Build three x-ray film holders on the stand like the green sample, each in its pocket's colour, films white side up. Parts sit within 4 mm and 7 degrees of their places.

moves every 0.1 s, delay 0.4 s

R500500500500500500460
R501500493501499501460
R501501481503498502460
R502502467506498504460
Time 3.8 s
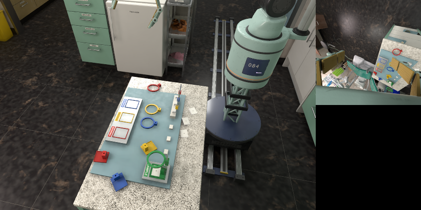C547 R468620502454582465589540478176e584461533

R503503456508497505460
R505503451510496506460
R505502451510496506460
R506502452510496505460
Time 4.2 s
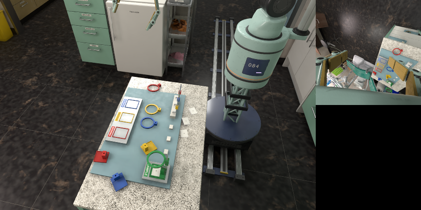C547 R468620497453582467588542481152e584461531

R507502453511497504460
R506502452511497504460
R506502450512497503461
R506503451512496502500
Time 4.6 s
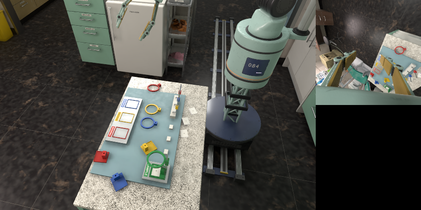C547 R470622476448582477585551492094e586461518

R507505448513496501500
R508506447514497500500
R507508448513497499500
R508510448512497498500
